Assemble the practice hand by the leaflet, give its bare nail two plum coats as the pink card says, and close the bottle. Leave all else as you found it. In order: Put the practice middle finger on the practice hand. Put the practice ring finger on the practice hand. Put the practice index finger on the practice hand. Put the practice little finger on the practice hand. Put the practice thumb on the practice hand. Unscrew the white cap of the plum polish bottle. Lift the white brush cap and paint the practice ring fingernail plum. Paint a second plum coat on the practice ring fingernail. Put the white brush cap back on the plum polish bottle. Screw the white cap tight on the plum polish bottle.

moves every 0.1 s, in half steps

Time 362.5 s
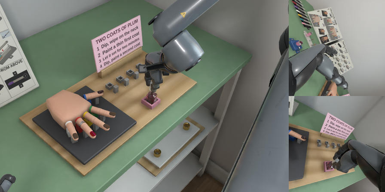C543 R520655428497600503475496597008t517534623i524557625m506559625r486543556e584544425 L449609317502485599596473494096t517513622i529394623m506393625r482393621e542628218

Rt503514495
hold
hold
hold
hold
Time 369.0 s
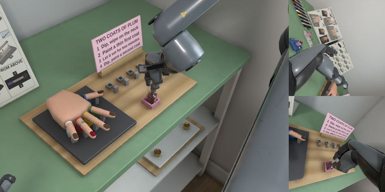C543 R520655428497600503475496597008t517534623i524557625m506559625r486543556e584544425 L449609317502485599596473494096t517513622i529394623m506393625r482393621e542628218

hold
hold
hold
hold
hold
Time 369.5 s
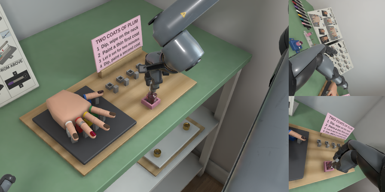C543 R520655428497600503475496597008t517534624i524557625m506559625r486543556e584544425 L449609317502485599596473494096t517513622i529394623m506393625r482393621e542628218

hold
hold
hold
hold
hold
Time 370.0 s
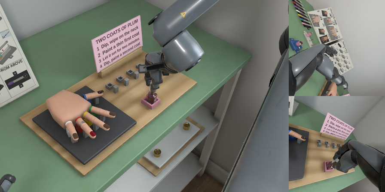C543 R520655428497600503475496597008t517534624i524557625m506559625r486543556e584544425 L449609317502485599596473494096t517513622i529394623m506393625r482393621e542628218

hold
hold
hold
hold
hold
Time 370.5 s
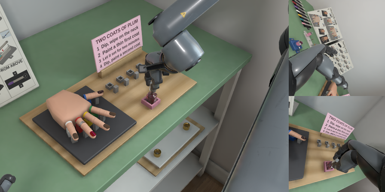C543 R520655428497600503475496597008t517534624i524557625m506559625r486543556e584544425 L449609317502485599596473494096t517513622i529394623m506393625r482393621e542628218

hold
hold
hold
hold
hold
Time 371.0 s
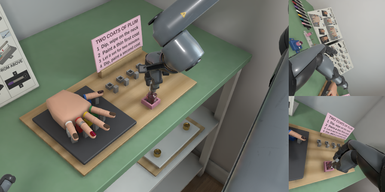C543 R520655428497600503475496597008t517534624i524557625m506559625r486543556e584544425 L449609317502485599596473494096t517513622i529394623m506393625r482393621e542628218

hold
hold
hold
hold
hold
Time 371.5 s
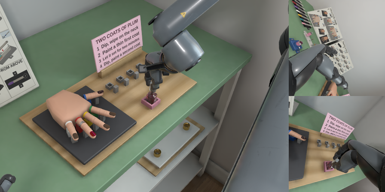C543 R520655428497600503475496597008t517534624i524557625m506559625r486543556e584544425 L449609317502485599596473494096t517513622i529394623m506393625r482393621e542628218

hold
hold
hold
hold
hold
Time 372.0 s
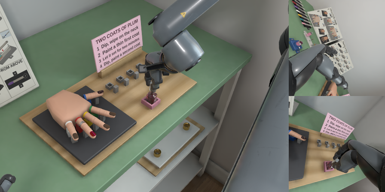C543 R520655428497600503475496597008t517534624i524557625m506559625r486543556e584544425 L449609317502485599596473494096t517513622i529394623m506393625r482393621e542628218

hold
hold
hold
hold
hold
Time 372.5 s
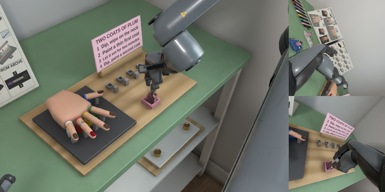C543 R520655428497600503475496597008t517534624i524557625m506559625r486543556e584544425 L449609317502485599596473494096t517513622i529394623m506393625r482393621e542628218

hold
hold
hold
hold
hold
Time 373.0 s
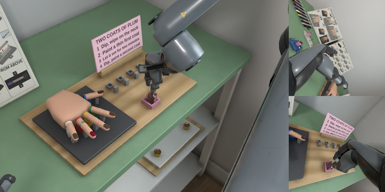C543 R520655428497600503475496597008t517534624i524557625m506559625r486543556e584544425 L449609317502485599596473494096t517513622i529394623m506393625r482393621e542628218

hold
hold
hold
hold
hold
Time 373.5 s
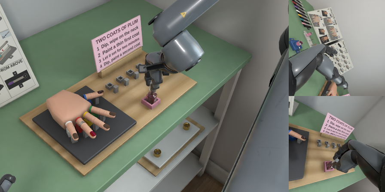C543 R520655428497600503475496597008t517534624i524557625m506559625r486543556e584544425 L449609317502485599596473494096t517513622i529394623m506393625r482393621e542628218

hold
hold
hold
hold
hold
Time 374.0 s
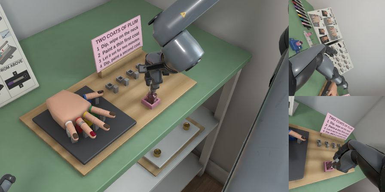C543 R520655428497600503475496597008t517534624i524557625m506559625r486543556e584544425 L449609317502485599596473494096t517513622i529394623m506393625r482393621e542628218

hold
hold
hold
hold
hold
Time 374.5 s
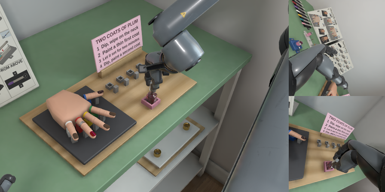C543 R520655428497600503475496597008t517534624i524557625m506559625r486543556e584544425 L449609317502485599596473494096t517513622i529394623m506393625r482393621e542628218

hold
hold
hold
hold
hold
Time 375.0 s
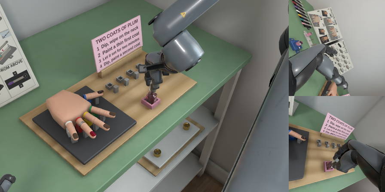C543 R520655428497600503475496597008t517534624i524557625m506559625r486543556e584544425 L449609317502485599596473494096t517513622i529394623m506393625r482393621e542628218

hold
hold
hold
hold
Rt501514496
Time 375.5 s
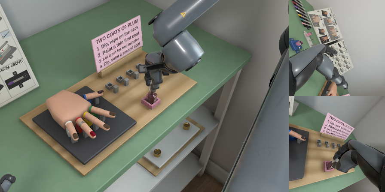C543 R520655428497600503475496597008t517534624i524557625m506559625r486543556e584544425 L449609317502485599596473494096t517513622i529394623m506393625r482393621e542628218

hold
hold
hold
hold
hold
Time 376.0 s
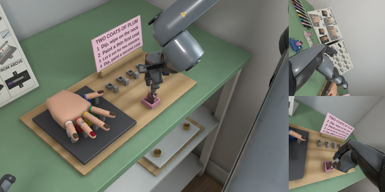C543 R520655428497600503475496597008t517534624i524557625m506559625r486543556e584544425 L449609317502485599596473494096t517513622i529394623m506393625r482393621e542628218

hold
hold
hold
hold
hold
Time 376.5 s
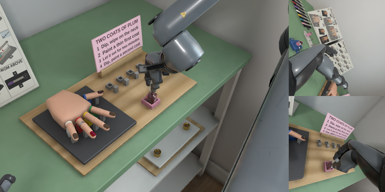C543 R520655428497600503475496597008t517534624i524557625m506559625r486543556e584544425 L449609317502485599596473494096t517513622i529394623m506393625r482393621e542628218

hold
hold
hold
hold
hold
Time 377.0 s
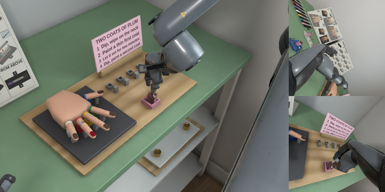C543 R520655428497600503475496597008t517534624i524557625m506559625r486543556e584544425 L449609317502485599596473494096t517513622i529394623m506393625r482393621e542628218

hold
hold
hold
hold
hold
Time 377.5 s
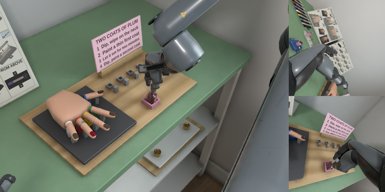C543 R520655428497600503475496597008t517534624i524557625m506559625r486543556e584544425 L449609317502485599596473494096t517513622i529394623m506393625r482393621e542628218

hold
hold
hold
hold
hold
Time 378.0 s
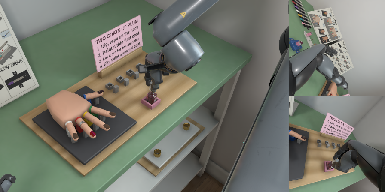C543 R520655428497600503475496597008t517534624i524557625m506559625r486543556e584544425 L449609317502485599596473494096t517513622i529394623m506393625r482393621e542628218

hold
hold
hold
hold
Rt503514495
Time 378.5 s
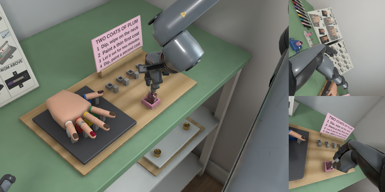C543 R520655428497600503475496597008t517534624i524557625m506559625r486543556e584544425 L449609317502485599596473494096t517513622i529394623m506393625r482393621e542628218

hold
hold
hold
hold
hold
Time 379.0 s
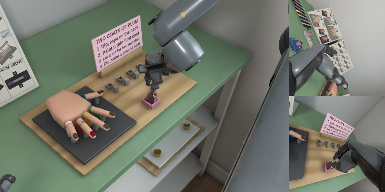C543 R520655428497600503475496597008t517534623i524558625m506559625r486543556e584544425 L449609317502485599596473494096t517513622i529394623m506393625r482393621e542628218

hold
hold
hold
hold
hold
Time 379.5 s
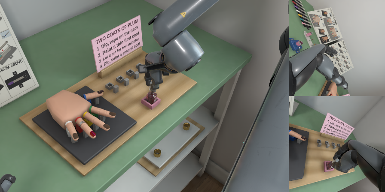C543 R520655428497600503475496597008t517534623i524558625m506559625r486543556e584544425 L449609317502485599596473494096t517513622i529394623m506393625r482393621e542628218

hold
hold
hold
hold
hold
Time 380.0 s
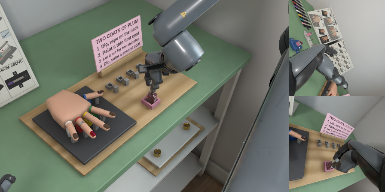C543 R520655428497600503475496597008t517534623i524558625m506559625r486543556e584544425 L449609317502485599596473494096t517513622i529394623m506393625r482393621e542628218

hold
hold
hold
hold
hold
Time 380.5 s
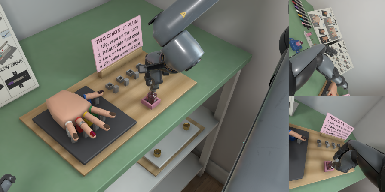C543 R520655428497600503475496597008t517534623i524558625m506559625r486543556e584544425 L449609317502485599596473494096t517513622i529394623m506393625r482393621e542628218

hold
hold
hold
hold
hold
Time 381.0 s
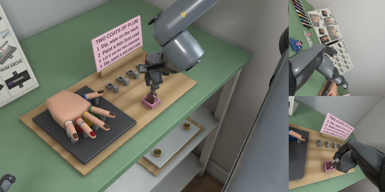C543 R520655428497600503475496597008t517534623i524558625m506559625r486543556e584544425 L449609317502485599596473494096t517513622i529394623m506393625r482393621e542628218

hold
hold
Rt501513496m500493497
hold
hold
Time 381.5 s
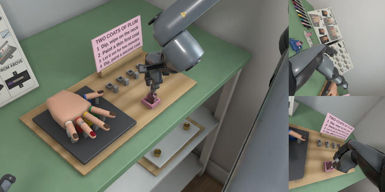C543 R520655428497600503475496597008t517534623i524557625m506559625r486543556e584544425 L449609317502485599596473494096t517513622i529394623m506393625r482393621e542628218

hold
hold
hold
hold
hold
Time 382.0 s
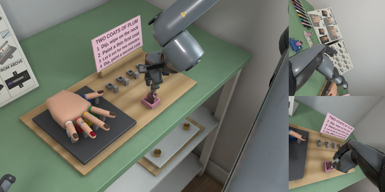C543 R520655428497600503475496597008t517534623i524557625m506559625r486543556e584544425 L449609317502485599596473494096t517513622i529394623m506393625r482393621e542628218

hold
hold
hold
hold
hold
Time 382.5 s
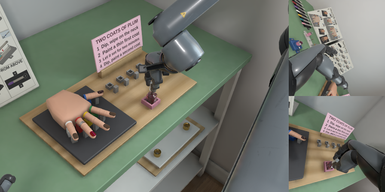C543 R520655428497600503475496597008t517534623i524557625m506559625r486543556e584544425 L449609317502485599596473494096t517513622i529394623m506393625r482393621e542628218

hold
hold
hold
hold
hold
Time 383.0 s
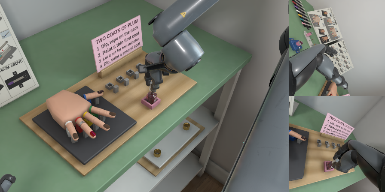C543 R520655428497600503475496597008t517534623i524557625m506559625r486543556e584544425 L449609317502485599596473494096t517513622i529394623m506393625r482393621e542628218

hold
hold
hold
hold
hold
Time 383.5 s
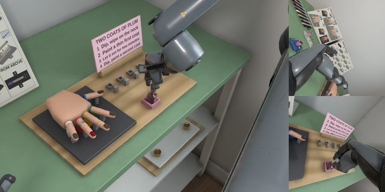C543 R520655428497600503475496597008t517534623i524557625m506559625r486543556e584544425 L449609317502485599596473494096t517513622i529394623m506393625r482393621e542628218

hold
hold
hold
hold
hold
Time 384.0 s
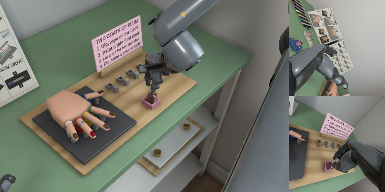C543 R520655428497600503475496597008t517534623i524557625m506559625r486543556e584544425 L449609317502485599596473494096t517513622i529394623m506393625r482393621e542628218

hold
hold
hold
hold
hold
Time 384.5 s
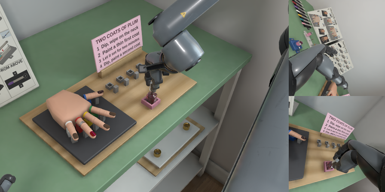C543 R520655428497600503475496597008t517534623i524557625m506559625r486543556e584544425 L449609317502485599596473494096t517513622i529394623m506393625r482393621e542628218

hold
hold
hold
hold
hold
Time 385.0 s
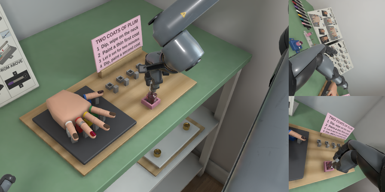C543 R520655428497600503475496597008t517534623i524557625m506559625r486543556e584544425 L449609317502485599596473494096t517513622i529394623m506393625r482393621e542628218

hold
hold
hold
hold
hold
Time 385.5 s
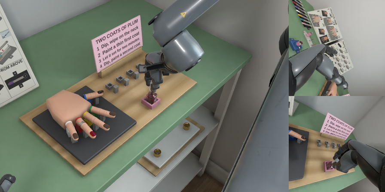C543 R520655428497600503475496597008t517534623i524557625m506559625r486543556e584544425 L449609317502485599596473494096t517513622i529394623m506393625r482393621e542628218

hold
hold
hold
hold
hold
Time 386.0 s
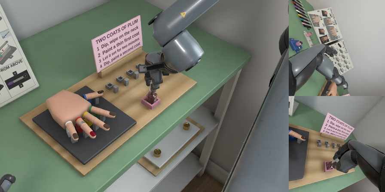C543 R520655428497600503475496597008t517534623i524557625m506559625r486543556e584544425 L449609317502485599596473494096t517513622i529394623m506393625r482393621e542628218

hold
Rt503513496
hold
hold
hold
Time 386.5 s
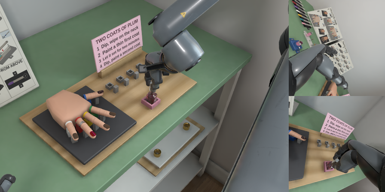C543 R520655428497600503475496597008t518534623i524558625m506559625r486543556e584544425 L449609317502485599596473494096t517513622i529394623m506393625r482393621e542628218

hold
hold
hold
hold
hold
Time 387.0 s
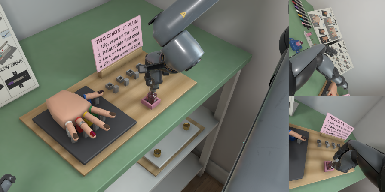C543 R520655428497600503475496597008t518534623i524558625m506558625r486543556e584544425 L449609317502485599596473494096t517513622i529394623m506393625r482393621e542628218

hold
hold
hold
hold
hold
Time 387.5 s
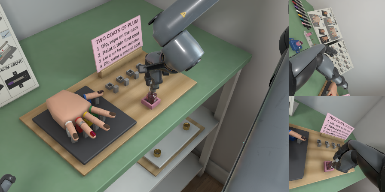C543 R520655428497600503475496597008t518534623i524558625m506559625r486543556e584544425 L449609317502485599596473494096t517513622i529394623m506393625r482393621e542628218

hold
Rt501513496
hold
hold
hold
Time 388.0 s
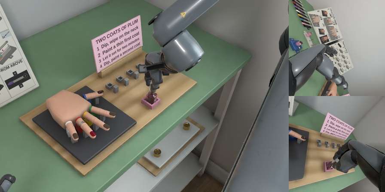C543 R520655428497600503475496597008t517534623i524557625m506559625r486543556e584544425 L449609317502485599596473494096t517513622i529394623m506393625r482393621e542628218

hold
hold
hold
hold
hold
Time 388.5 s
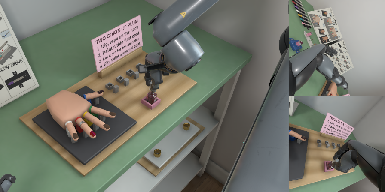C543 R520655428497600503475496597008t517534623i524557625m506559625r486543556e584544425 L449609317502485599596473494096t517513622i529394623m506393625r482393621e542628218

hold
hold
hold
hold
hold
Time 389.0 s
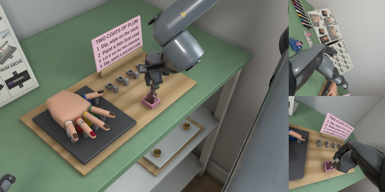C543 R520655428497600503475496597008t517534623i524557625m506559625r486543556e584544425 L449609317502485599596473494096t517513622i529394623m506393625r482393621e542628218

hold
hold
hold
hold
hold
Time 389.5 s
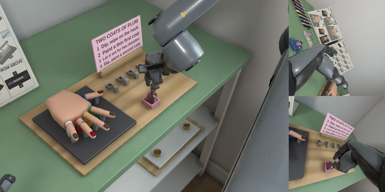C543 R520655428497600503475496597008t517534623i524557625m506559625r486543556e584544425 L449609317502485599596473494096t517513622i529394623m506393625r482393621e542628218

hold
hold
hold
hold
hold
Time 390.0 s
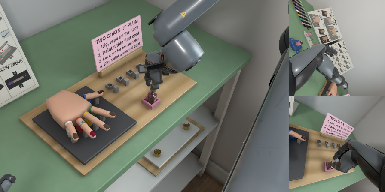C543 R520655428497600503475496597008t517534623i524557625m506559625r486543556e584544425 L449609317502485599596473494096t517513622i529394623m506393625r482393621e542628218

hold
hold
hold
hold
hold
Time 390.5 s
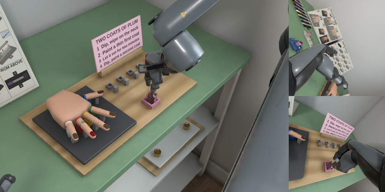C543 R520655428497600503475496597008t517534623i524557625m506559625r486543556e584544425 L449609317502485599596473494096t517513622i529394623m506393625r482393621e542628218

hold
hold
hold
hold
hold
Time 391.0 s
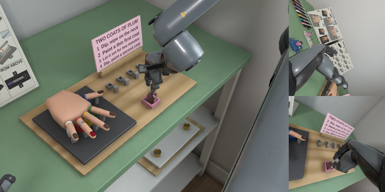C543 R520655428497600503475496597008t517534623i524557625m506559625r486543556e584544425 L449609317502485599596473494096t517513622i529394623m506393625r482393621e542628218

hold
hold
hold
hold
hold
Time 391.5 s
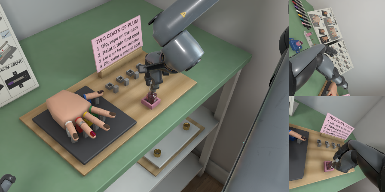C543 R520655428497600503475496597008t517534623i524557625m506559625r486543556e584544425 L449609317502485599596473494096t517513622i529394623m506393625r482393621e542628218

hold
hold
hold
hold
hold
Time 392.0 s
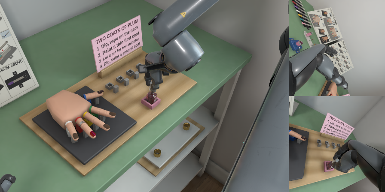C543 R520655428497600503475496597008t517534623i524557625m506559625r486543556e584544425 L449609317502485599596473494096t517513622i529394623m506393625r482393621e542628218

hold
hold
hold
hold
hold
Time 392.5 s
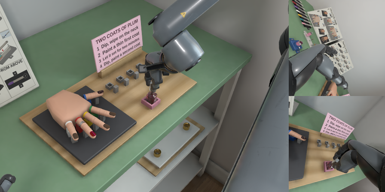C543 R520655428497600503475496597008t517534623i524557625m506559625r486543556e584544425 L449609317502485599596473494096t517513622i529394623m506393625r482393621e542628218

hold
hold
hold
hold
hold
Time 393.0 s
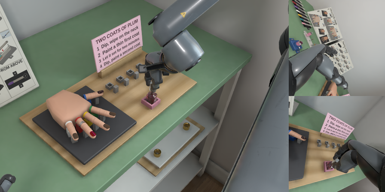C543 R520655428497600503475496597008t517534623i524557625m506559625r486543556e584544425 L449609317502485599596473494096t517513622i529394623m506393625r482393621e542628218

hold
hold
hold
hold
hold
